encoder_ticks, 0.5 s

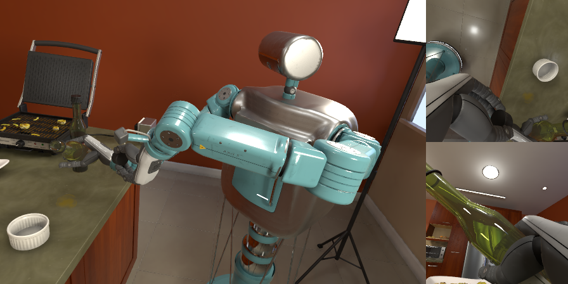R joints 42 29 -45 98 126 81 -69, 637 -302 171, 89 -29 -35, 9 -63 77, 0, tips 20 26 125, 20 43 108, 4 37 103. L joints 108 19 -91 72 124 -61 151, 569 -64 264, 16 -97 -19, 14 -17 98, 24, tips 16 -26 124, 22 -64 126, 4 -65 125. Torso joints 327. Camera 807 480 580, -63 -67 -39, -76 64 14
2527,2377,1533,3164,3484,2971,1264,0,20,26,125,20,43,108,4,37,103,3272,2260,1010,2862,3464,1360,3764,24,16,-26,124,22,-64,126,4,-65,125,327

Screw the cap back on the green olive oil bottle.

2545,2349,1513,2961,3477,2946,1212,0,21,50,121,22,29,98,3,27,87,3182,2211,1046,2747,3492,1371,3664,9,19,-57,113,20,-43,118,4,-54,121,327
